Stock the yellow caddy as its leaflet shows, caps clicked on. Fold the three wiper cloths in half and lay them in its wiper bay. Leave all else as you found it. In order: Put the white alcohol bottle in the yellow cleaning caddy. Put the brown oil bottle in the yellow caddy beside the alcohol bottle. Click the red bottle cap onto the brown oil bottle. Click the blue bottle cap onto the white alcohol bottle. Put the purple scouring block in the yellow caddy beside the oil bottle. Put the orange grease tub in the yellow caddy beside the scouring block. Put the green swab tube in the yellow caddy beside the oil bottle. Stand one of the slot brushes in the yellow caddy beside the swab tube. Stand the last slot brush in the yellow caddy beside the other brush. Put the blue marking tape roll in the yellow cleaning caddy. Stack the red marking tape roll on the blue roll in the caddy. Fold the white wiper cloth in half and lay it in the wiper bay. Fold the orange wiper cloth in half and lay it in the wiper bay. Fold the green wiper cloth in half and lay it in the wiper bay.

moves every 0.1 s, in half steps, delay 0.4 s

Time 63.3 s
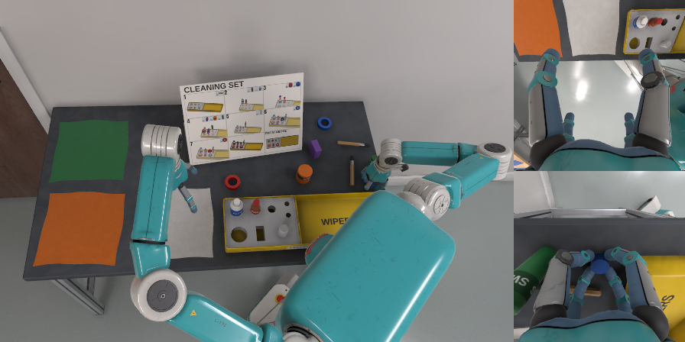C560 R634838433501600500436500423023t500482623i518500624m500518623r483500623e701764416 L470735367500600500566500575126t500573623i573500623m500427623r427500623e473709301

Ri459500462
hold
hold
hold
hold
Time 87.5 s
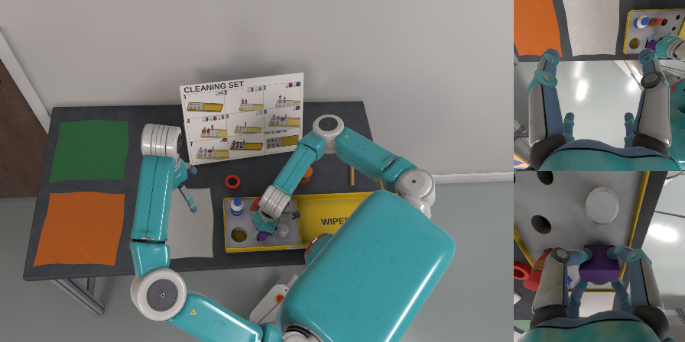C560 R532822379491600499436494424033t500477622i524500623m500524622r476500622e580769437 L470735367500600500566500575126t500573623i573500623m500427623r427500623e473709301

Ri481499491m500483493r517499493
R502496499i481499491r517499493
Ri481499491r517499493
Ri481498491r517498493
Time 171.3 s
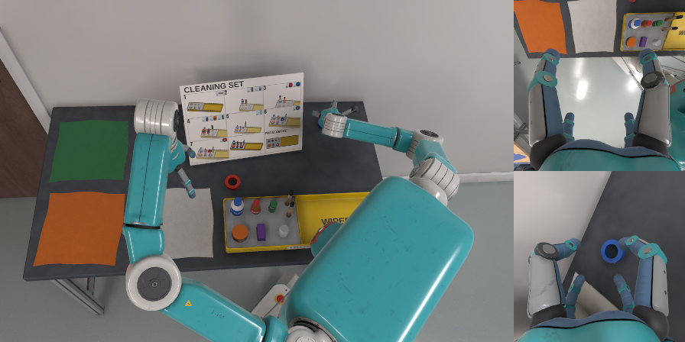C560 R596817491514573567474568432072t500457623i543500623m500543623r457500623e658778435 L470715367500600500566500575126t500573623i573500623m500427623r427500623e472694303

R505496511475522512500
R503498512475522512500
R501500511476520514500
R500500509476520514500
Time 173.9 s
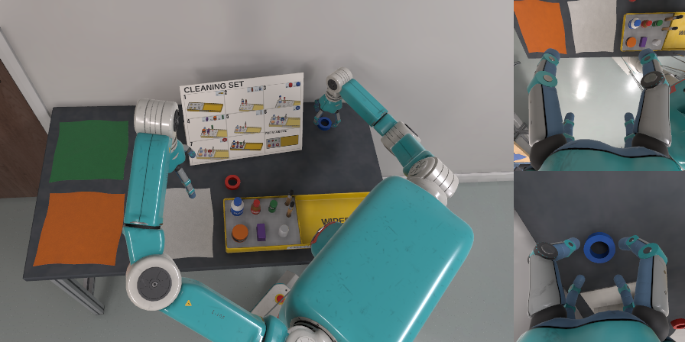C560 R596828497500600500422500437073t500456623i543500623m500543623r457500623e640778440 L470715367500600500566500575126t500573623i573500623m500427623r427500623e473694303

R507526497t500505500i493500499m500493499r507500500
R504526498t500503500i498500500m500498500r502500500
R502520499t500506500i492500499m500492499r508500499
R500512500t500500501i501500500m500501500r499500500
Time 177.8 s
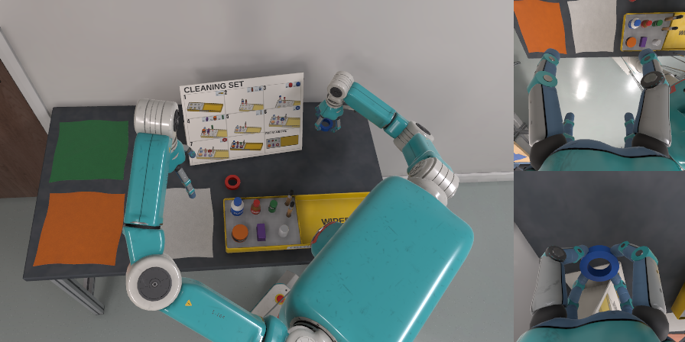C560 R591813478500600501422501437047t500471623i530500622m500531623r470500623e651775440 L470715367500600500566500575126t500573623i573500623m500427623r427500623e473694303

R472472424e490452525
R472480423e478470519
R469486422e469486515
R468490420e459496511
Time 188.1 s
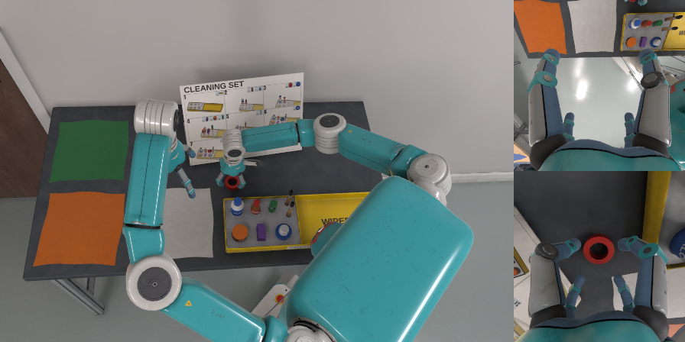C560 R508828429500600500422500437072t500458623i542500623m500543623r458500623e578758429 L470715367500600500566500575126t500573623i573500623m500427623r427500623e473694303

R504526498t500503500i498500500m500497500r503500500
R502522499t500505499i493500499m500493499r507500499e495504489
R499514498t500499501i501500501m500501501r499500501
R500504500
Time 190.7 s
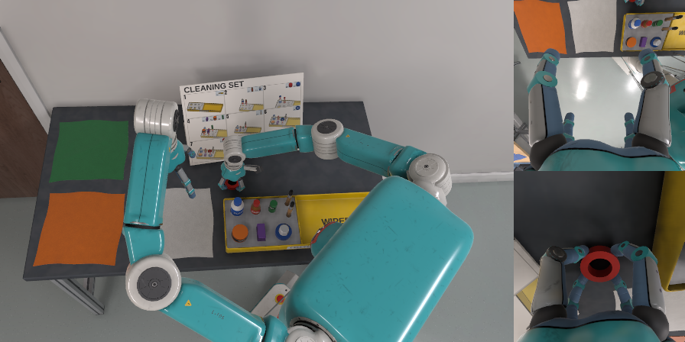C560 R509836429500600500422500437047t500471623i530500623m500532623r470500623e577761426 L470716367500600500566500575126t500573623i573500623m500427623r427500623e473694303

R505414496
R510420489
R527440469e517472525
R545464450
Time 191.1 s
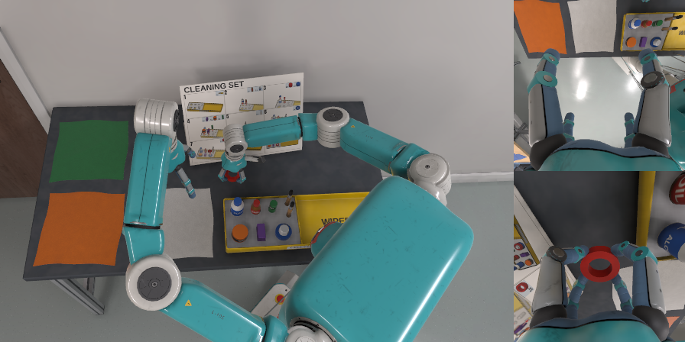C560 R509819429500600500422500437047t500471623i530500623m500532623r470500623e579754433 L470715367500600500566500575126t500573623i573500623m500427623r427500623e473694303

R553478439
R555486435
R555490435
R555490435
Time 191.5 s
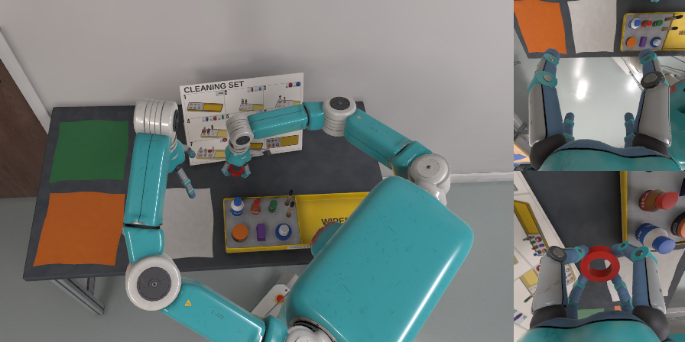C560 R512805424500600500422500437047t500471623i530500623m500532623r470500623e582747438 L470716367500600500566500575126t500573623i573500623m500427623r427500623e473694303

R556492437
R558494436
R558496436
R556496437
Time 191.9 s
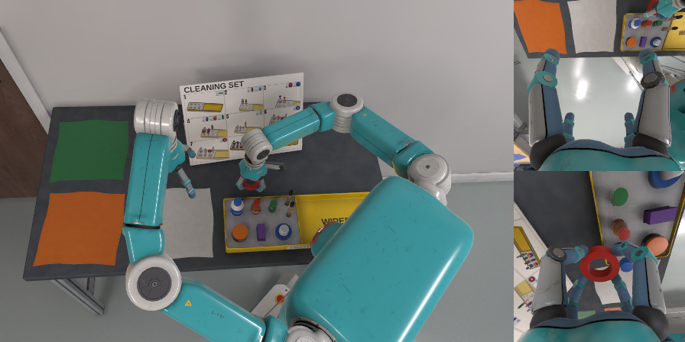C560 R524802410500600500422500437047t500471623i530500623m500532623r470500623e588748442 L470715367500600500566500575126t500573623i573500623m500427623r427500623e473694303

R556496437
R557498439
R555508440
R550522447
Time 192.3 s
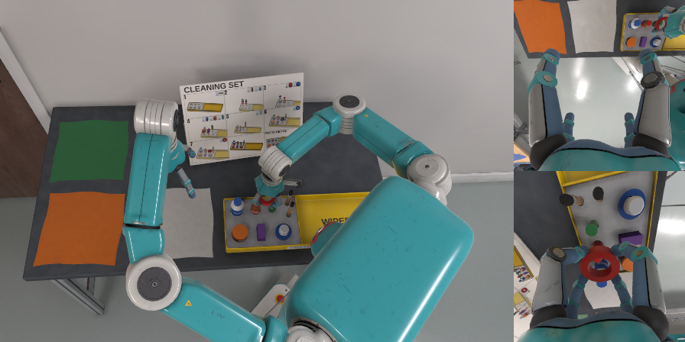C560 R536801396500600500422500437047t500471623i530500623m500532623r470500623e591751443 L470715367500600500566500575126t500573623i573500623m500427623r427500623e473694303

R531546467
R513566485
R503562496
R500544500
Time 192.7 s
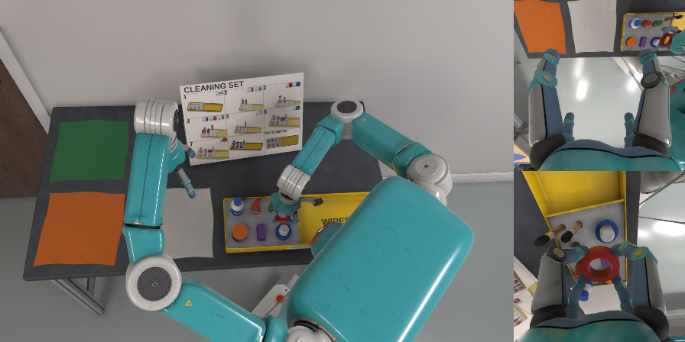C560 R548803383500600500422500437047t500471623i530500623m500532623r470500623e591755441 L470715367500600500566500575126t500573623i573500623m500427623r427500623e473694303

R500522500
hold
R501498497
hold
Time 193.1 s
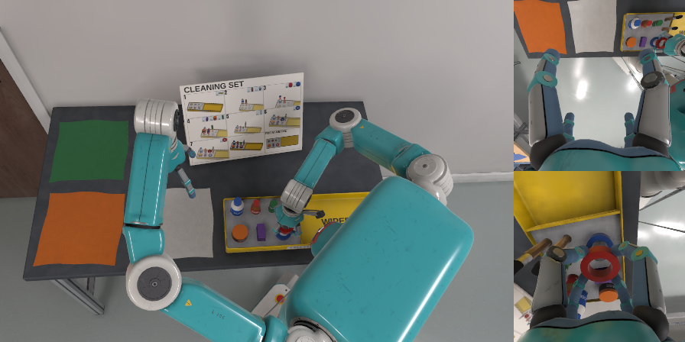C560 R551816380500600500422500437047t500471623i530500623m500532623r470500623e593762439 L470715367500600500566500575126t500573623i573500623m500427623r427500623e473694303

hold
hold
R502502499
R502508499
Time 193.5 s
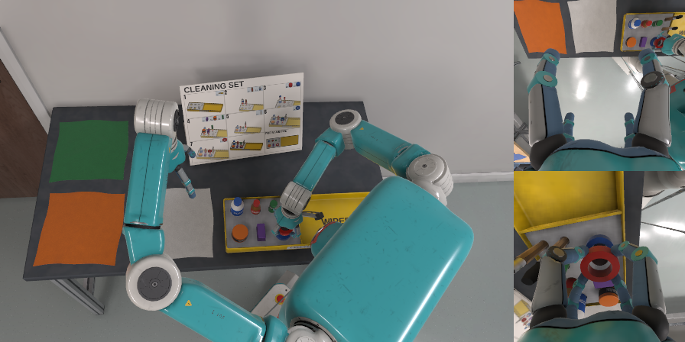C560 R551818380500600500422500437047t500471623i530500623m500532623r470500623e593764438 L470715367500600500566500575126t500573623i573500623m500427623r427500623e473694303

R502512499
R502510499
hold
R500500500
hold
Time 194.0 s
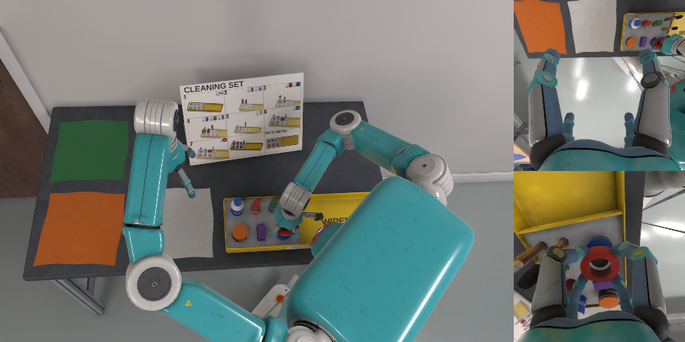C560 R551819380500600500422500437047t500471623i530500623m500532623r470500623e594765438 L470715367500600500566500575126t500573623i573500623m500427623r427500623e473694303

hold
R501500497
R501502497
R502506499
R502508499
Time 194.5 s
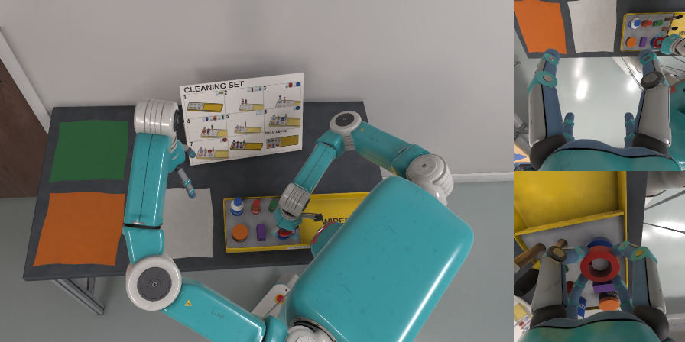C560 R551821380500600500422500437047t500471623i530500623m500532623r470500623e594765438 L470715367500600500566500575126t500573623i573500623m500427623r427500623e473694303

R502508499
R502508499
R502508499
hold
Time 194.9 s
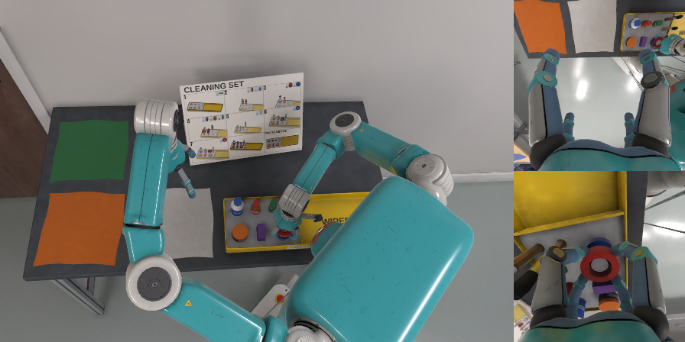C560 R551822380500600500422500437047t500471623i530500623m500532623r470500623e594766438 L470715367500600500566500575126t500573623i573500623m500427623r427500623e473694303

R499500498
hold
R502498499
hold
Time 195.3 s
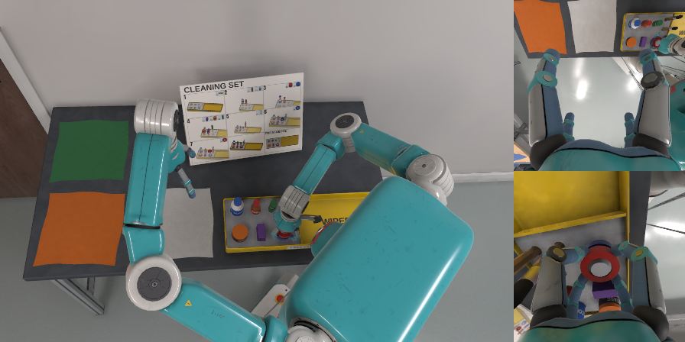C560 R551824380500600500422500437047t500471623i530500623m500532623r470500623e595767437 L470715367500600500566500575126t500573623i573500623m500427623r427500623e473694303

Rt500512496i482500493m501482494r517500494
Rt500504499i494500499m500494499r506500499
Rt500499500i501500500m500501500r499500500
Rt500498500i502500500m500502500r498500500
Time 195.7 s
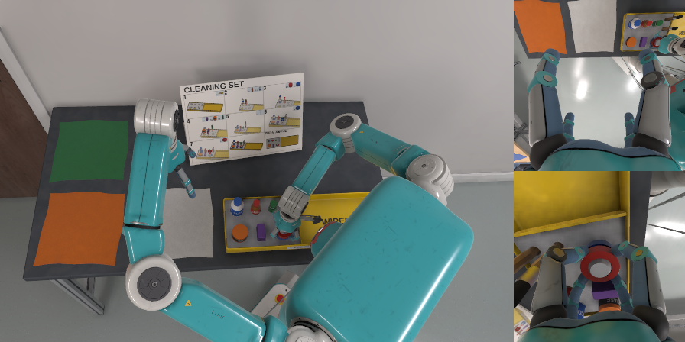C560 R551825380500600500422500437047t500471623i530500623m500532623r470500623e595767437 L470715367500600500566500575126t500573623i573500623m500427623r427500623e473694303

Rt500497500i503500500m500503500r497500500
Rt500496500i504500500m500504500r496500500
Rt500495500i504500500m500504500r496500500
Rm500502500
hold
Rt500499500
hold
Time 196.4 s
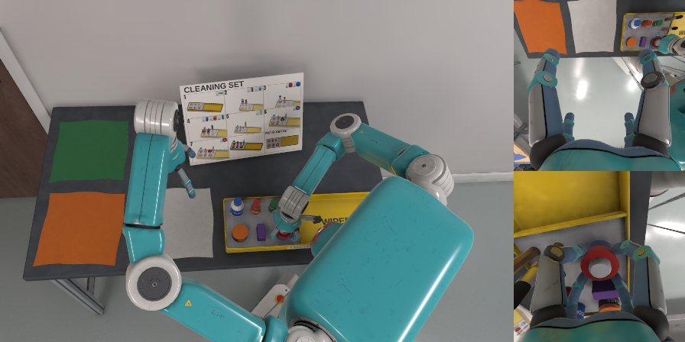C560 R551825380500600500422500437055t500467623i534500623m500535623r466500623e595767437 L470715367500600500566500575126t500573623i573500623m500427623r427500623e473694303

hold
hold
R502486499
R502470499
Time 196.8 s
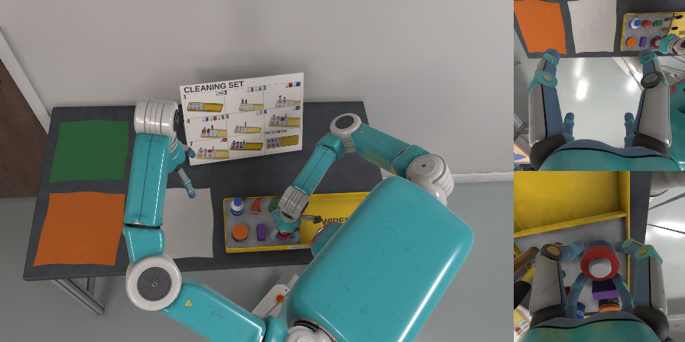C560 R551824380500600500422500437061t500463623i537500623m500537623r463500623e595767437 L470715367500600500566500575126t500573623i573500623m500427623r427500623e473694303

R500454500
R502444499
R502440499
R500438500502500499500
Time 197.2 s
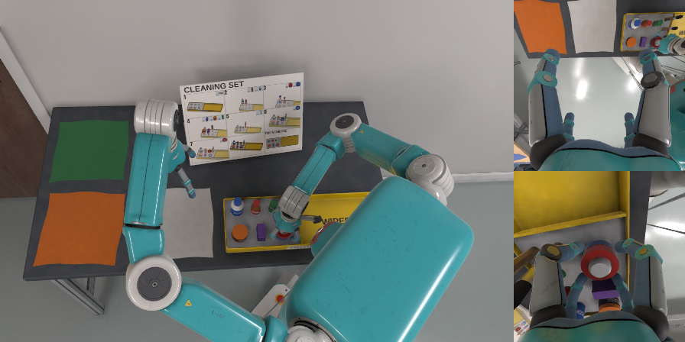C560 R551824380500600500422500437061t500463623i537500623m500537623r463500623e595767437 L470715367500600500566500575126t500573623i573500623m500427623r427500623e473694303

R502438499
R502442499
R502452499
R502464499e488466508
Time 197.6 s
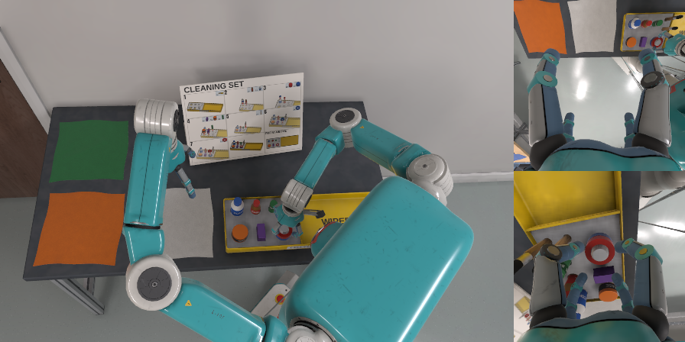C560 R551813380500600500422500437061t500463623i537500623m500537623r463500623e592762439 L470715367500600500566500575126t500573623i573500623m500427623r427500623e473694303

R502480499e492472506
Re497488504
hold
hold
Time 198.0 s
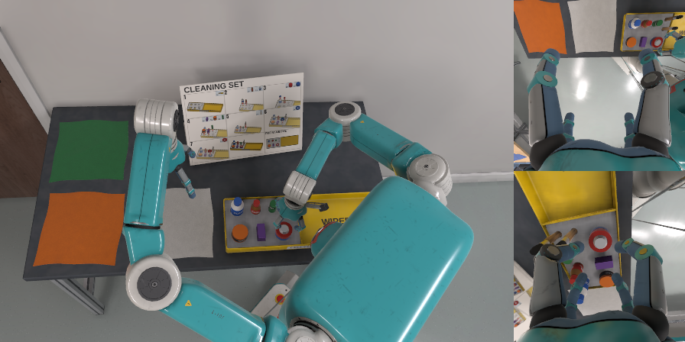C560 R551801380500600500422500437061t500463623i537500623m500537623r463500623e589756440 L470715367500600500566500575126t500573623i573500623m500427623r427500623e473694303

B500500501
B497500507
B491500519
R502496495 L504496494 B486500533
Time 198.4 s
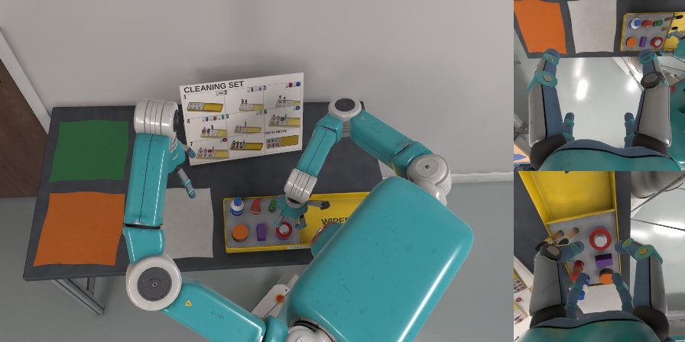C560 R551798380500600500422500437061t500463623i537500623m500537623r463500623e588752441 L470716367500600500566500575126t500573623i573500623m500427623r427500623e473694303

B481501544
R501498497 B475502556
L502498499 B471502569
R501498497500498500500 L502496495 B469503581
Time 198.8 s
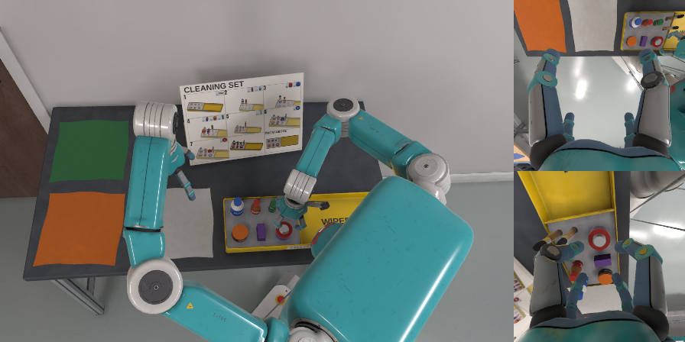C560 R551799379500600500424500435061t500463623i537500623m500537623r463500623e587752440 L470716364500600500564500577126t500573623i573500623m500427623r427500623e475694299

B468505589
B468505597
B468506600
B469508597
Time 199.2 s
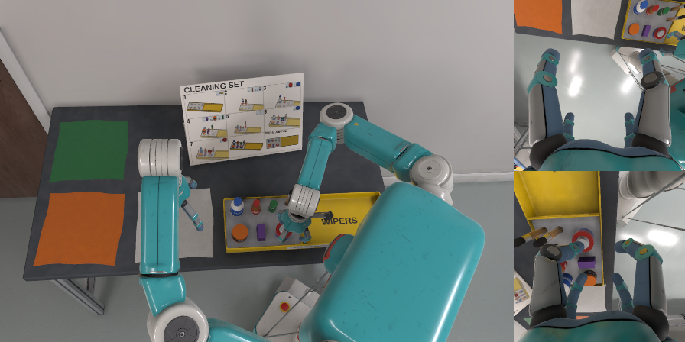C560 R553798368500600500433500426061t500463623i537500623m500537623r463500623e581752433 L475716343500600500554500584126t500573623i573500623m500427623r427500623e487694279

B471511589
B474513579
B479514570
B484516558
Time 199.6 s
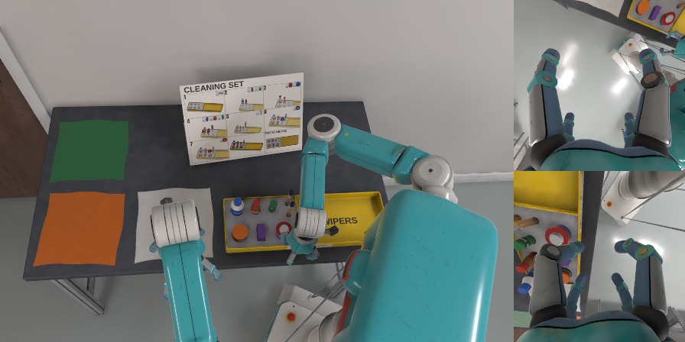C560 R556798353500600500449500414061t500463623i537500623m500537623r463500623e571752422 L485715313499600500536500593126t500573623i573500623m500427623r427500623e509694253

B490518542
B497519525
R499498503 L497498504 B506520509
R498498501500502500500 B515521492
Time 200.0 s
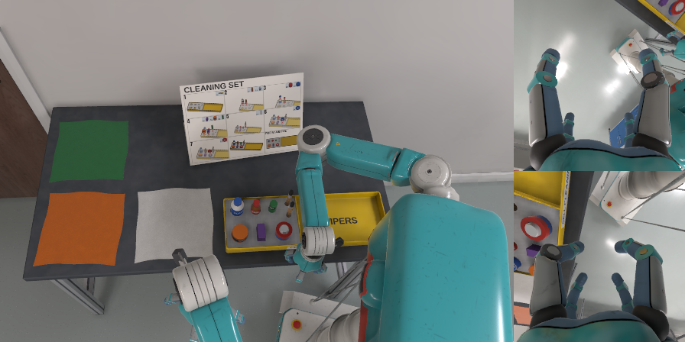C560 R560798341500600500463500407061t500463623i537500623m500537623r463500623e563752413 L496715291499600500521500598126t500573623i573500623m500427623r427500623e529694236

B524520480
R499498503 L497500504 B533520478
B541519478
B547518478
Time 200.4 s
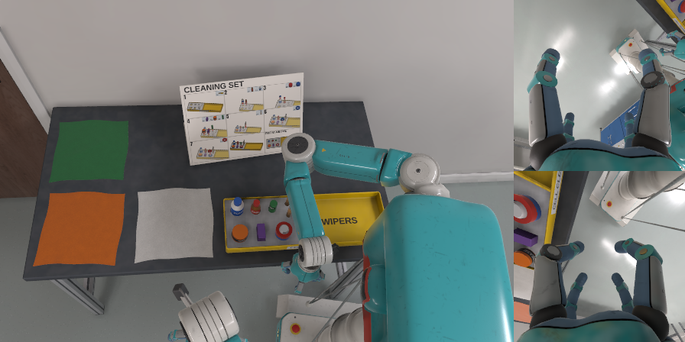C560 R556798335500600500474500404061t500463623i537500623m500537623r463500623e551752406 L498715278499600500510500599126t500573623i573500623m500427623r427500623e537694227

B553517479
L501498502 B559516479
B562515478
B564514478
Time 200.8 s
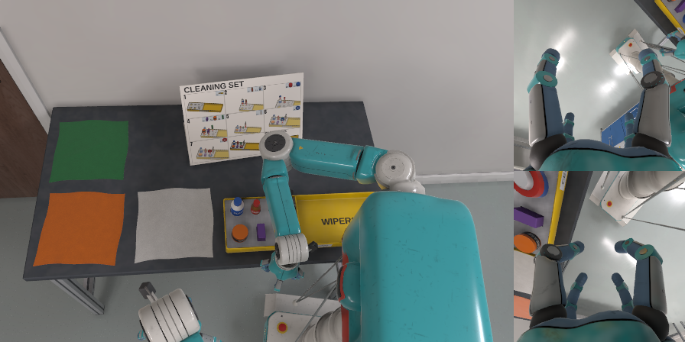C560 R540798337500600500473500404061t500463623i537500623m500537623r463500623e535752408 L482715279499600500510500600126t500573623i573500623m500427623r427500623e521694228

R503498501 B565512478
B564511478
B562510478
L504496500 B559509478
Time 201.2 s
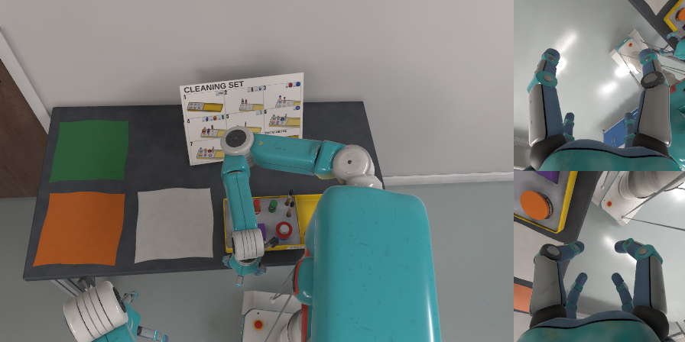C560 R513798339500600500473500404061t500463623i537500623m500537623r463500623e508752410 L455716282499600500510500600126t500573623i573500623m500427623r427500623e495694231

B553508478
B547508477
B540507477
B532507477
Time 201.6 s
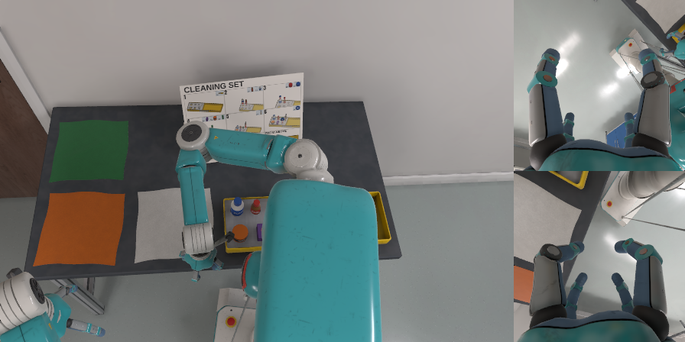C560 R484798342500600500474500404061t500463623i537500623m500537623r463500623e479752413 L426716284500600500509500600126t500573623i573500623m500427623r427500623e466694233

B523506477
B513506477
B504506479
B500505484
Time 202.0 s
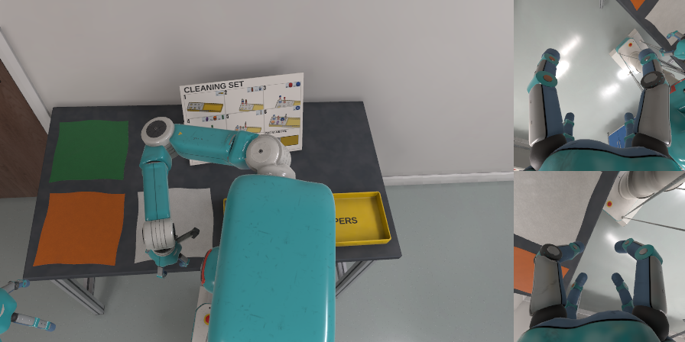C560 R462798344500600500474500403061t500463623i537500623m500537623r463500623e457752415 L404716286500600500509500600126t500573623i573500623m500427623r427500623e444694235

B499504484
B499503476
B498502466
L502498504 B498501458
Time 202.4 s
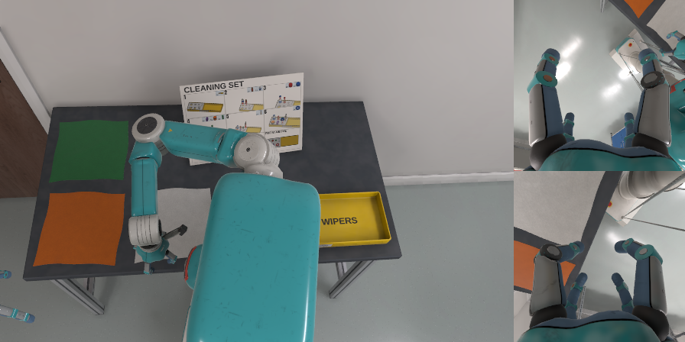C560 R456798347500600500470500405061t500463623i537500623m500537623r463500623e454752418 L396716291500600500513500599126t500573623i573500623m500427623r427500623e434694238

B499500451
B500498444
R499498503 B501496436
L499498503 B501495429
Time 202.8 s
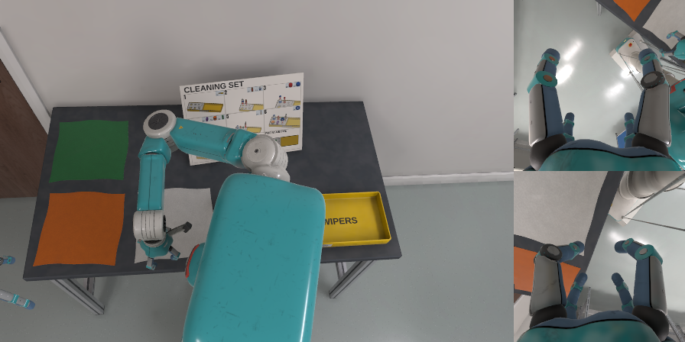C560 R458798350500600500463500407061t500463623i537500623m500537623r463500623e461752422 L394716300500600500520500598126t500573623i573500623m500427623r427500623e428694244

B501492426
B501490425
L501498502 B501487424
L501498502 B500484425
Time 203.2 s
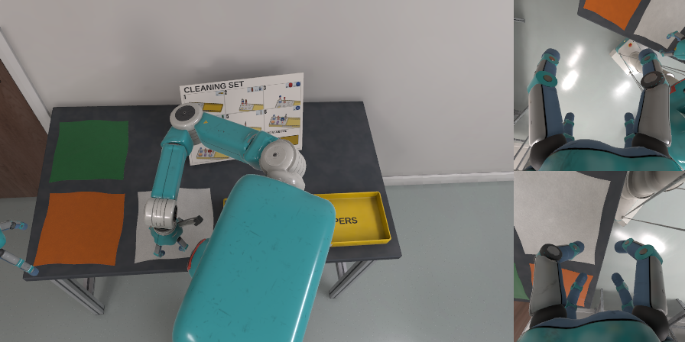C560 R464798359500600500448500414061t500463623i537500623m500537623r463500623e479752429 L393716320499600500536500593126t500573623i573500623m500427623r427500623e417694260

B501481425
R502498499 B502479427
B502476434
B502474441
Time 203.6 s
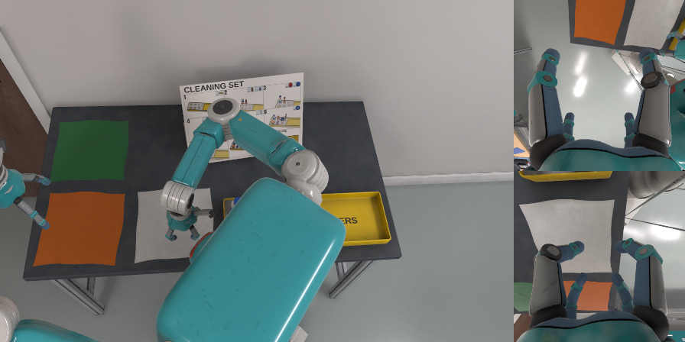C560 R474798370500600500430500429061t500463623i537500623m500537623r463500623e504752434 L395716348500600500557500582126t500573623i573500623m500427623r427500623e405694284

B501471448
R500498500 B501469456
B500467459
B500465469
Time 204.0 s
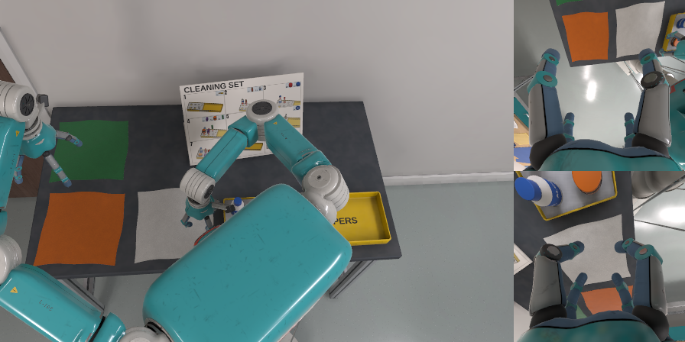C560 R486798378500600500415500447061t500463623i537500623m500537623r463500623e531752434 L405715376500600500575500566126t500573623i573500623m500427623r427500623e399694312

B499463477
B499462486
L499496494 B498461492
hold
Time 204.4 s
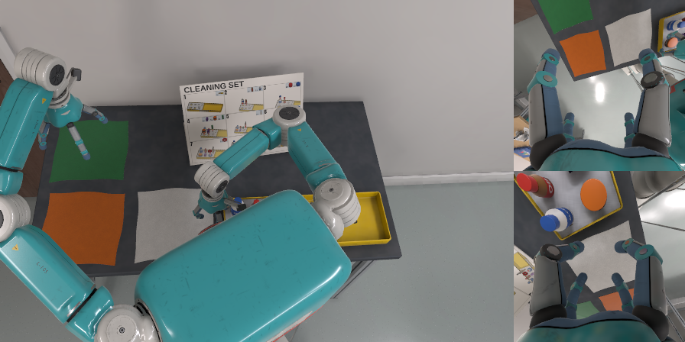C560 R494798383500600500408500462061t500463623i537500623m500537623r463500623e548752430 L414715394500600500585500553126t500573623i573500623m500427623r427500623e397694332

hold
R499498498
L502498499
hold
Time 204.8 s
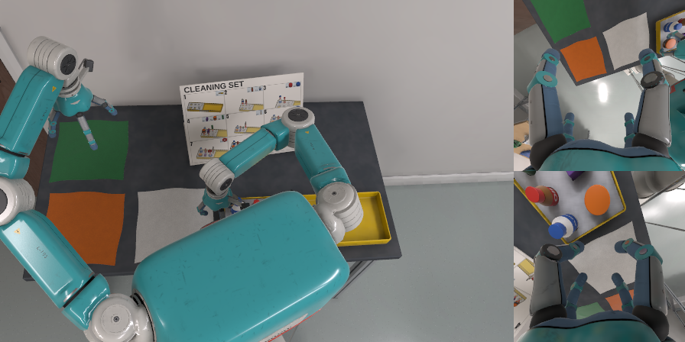C560 R497798385500600500406500467061t500463623i537500623m500537623r463500623e553752429 L417716400500600500587500549126t500573623i573500623m500427623r427500623e397694338

hold
L503500496t500499500i499500500m500501500r501500500 B500500500
R497498499500506500500 L506514495500498500500t500497501i495500502m500505502r505500502e492502493
R490502503498512501500 L508534494499496498500t500490503i485500504m500515504r515500504e487502486
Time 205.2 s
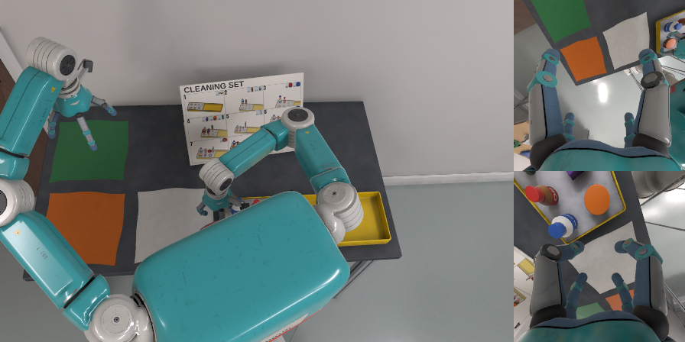C560 R497798385500600500406500467061t500463623i537500623m500537623r463500623e553752429 L416716400500600500587500549126t500573623i573500623m500427623r427500623e397694338

R492502502499520503500 L519556493501494497500t500495501i496500501m500504501r504500501e483498479
R491502500500526504500t500499500i501500500r499500500 L530568488501492497500t500487502i481500503m500519503r519500503e484496477
R485502501498528505500 L525578483500490496500t500502498i504500497m500496497r496500497e480510481
R480504505497528504500 L519582484500490496500t500501498i503500497m500497497r497500497
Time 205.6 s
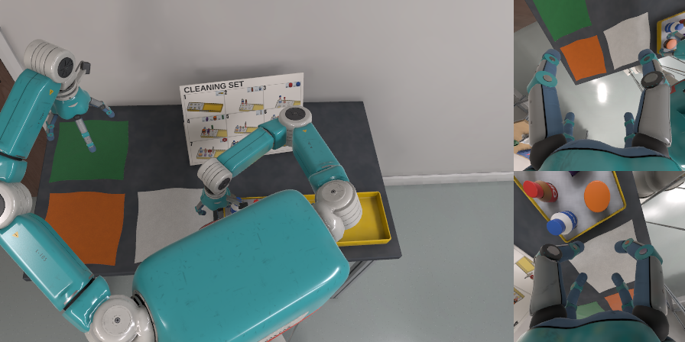C560 R495799385500600500405500468061t500463623i537500623m500537623r463500623e551752430 L416717399500600500587500550126t500572623i571500623m500429624r429500623e396694337

R481504507497528504500 L518582487500488496500t500502498i506500497m500494497r494500497
R482502504497526504500 L522580485500488496500t500496499i500500498m500500498r500500498
R483502502499526503500 L523578484500490496500t500494499i497500499m500503499r503500499
R483504502499528503500m500501500 L522580485500492496500t500494500i493500500m500507500r507500500
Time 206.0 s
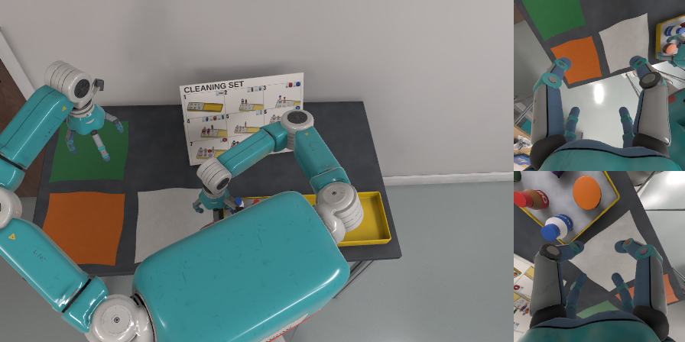C560 R493800386498600499401497486061t500463623i537500623m500537623r463500623e552754428 L422732397502600500584498554105t500561625i558500627m500442627r442500627e392695333

R484504503497528504500 L522582485498490496500i495500500m500505500r505500500
R485504505498528505500 L523580487498490496500t500494500i495500500m500505500r505500500
R484504503500528504500 L525580488501490497500t500493500i495500500m500505500r505500500
R485504501499526503500t500499500i501500500r499500500 L524580486501490497500t500492500i495500500m500505500r505500500
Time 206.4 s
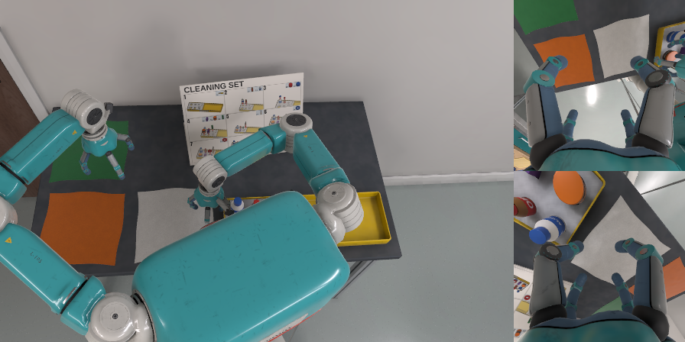C560 R489801387495600498400495507062t500462623i538500623m500537623r463500623e551756427 L426751395505600500579496561109t500560623i562500623m500438623r438500623e388703332

R486504502497526504500 L522580485500490496500t500494500i495500500m500505500r505500500e495538504
R488506503497528504500 L523580487500490496500t500494500i492500500m500508500r508500500e498536505
R490508503497528504500 L524580486500490496500t500495500i495500500m500505500r505500500
R489508501497526504500m500501500 L524580486500490496500t500495500i492500500m500508500r508500500
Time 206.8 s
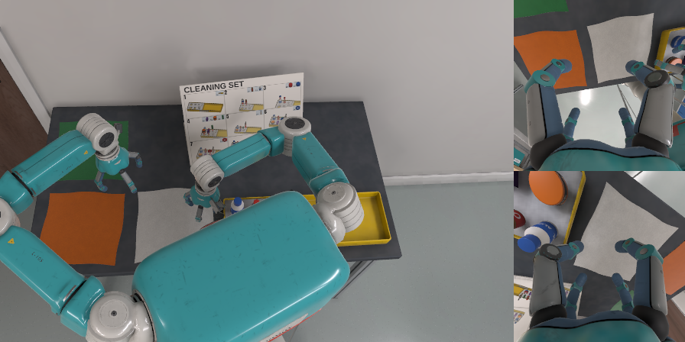C560 R486802388492600498404493528062t500462623i538500623m500538623r463500623e551759426 L431769392508600500574494567095t500553623i555500623m500445623r445500623e386712333

R489506501500526504500 L523580487501490497500t500495500i495500500m500505500r505500500
R489512501500526504500 L520582486501492497500i495500500m500505500r505500500
R487534502499518503500 L517582489501494497500t500496500i495500500m500505500r505500500
R484556503498508501500 L512582492499494498500
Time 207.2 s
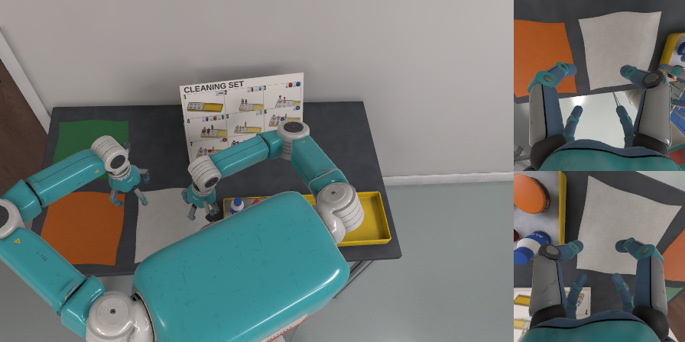C560 R483804389489599498413492548063t500462623i538500623m500538623r462500623e551762424 L436788389511599501569492572080t500545623i548500623m500452623r452500623e386720334

R487568502 L506582495t500488498i484500497m500516497r516500497
R496572500 L504580498t500499500i498500500m500502500r502500500
R501560497 L502566499t500502500
R502542499 L501546497
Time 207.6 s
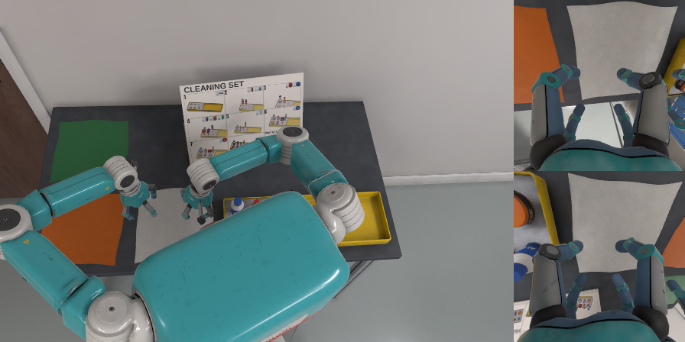C560 R480809390486599499423490563064t500462623i538500623m500539623r462500623e550766422 L441807387513599502564490576069t500540623i542500623m500458623r458500623e387732336

R502520499 L501522497
R501504497 Lt500501500
hold
hold
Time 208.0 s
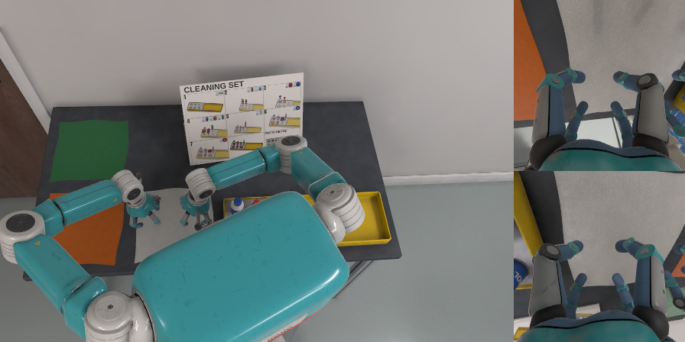C560 R478824390486599498423490563064t500462623i538500623m500539623r462500623e552773418 L442824386514599501563491577059t500536623i536500623m500464623r464500623e389743337

hold
hold
hold
R500498500 L502494499
